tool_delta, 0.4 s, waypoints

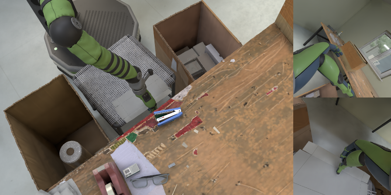R -103 1324 563, -13 98 18, 57 22 -79, 21, tips 15 24 147, 22 60 142, 6 62 143. L 199 835 1199, 23 9 -97, -97 0 -23, 118, tips 15 27 141, 23 -110 144, 6 -110 144. Camera 1787, -7 91 41, 100 8 0

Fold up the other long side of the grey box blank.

R499493501494499500482t501512500i500493499m500494500 L500500500500500500500
